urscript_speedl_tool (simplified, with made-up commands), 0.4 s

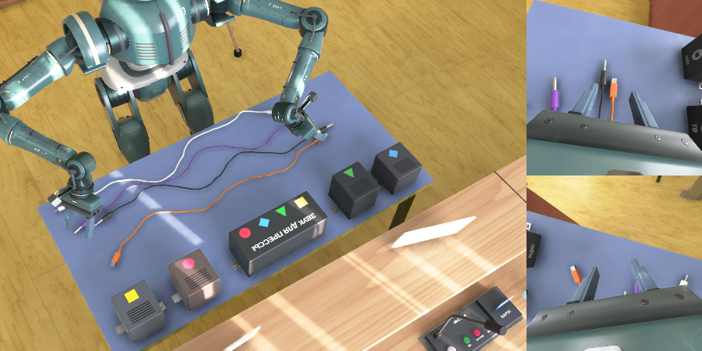R -456 1565 886, -13 89 -43, -89 8 45, 56. L 235 1579 1278, 56 76 32, 49 0 -87, 56. Base. Camera 1639, 3 82 57, 100 -4 0

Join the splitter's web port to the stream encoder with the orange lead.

right: speedl(in_tool([-0.014, -0.097, -0.036, 0.04, 0.09, -0.21]), a=5)
right: rq_move(125)
left: speedl(in_tool([0.000, 0.000, 0.000, 0.00, 0.00, 0.00]), a=5)
left: rq_move(125)
set_base([0.000, 0.000, 0.000])
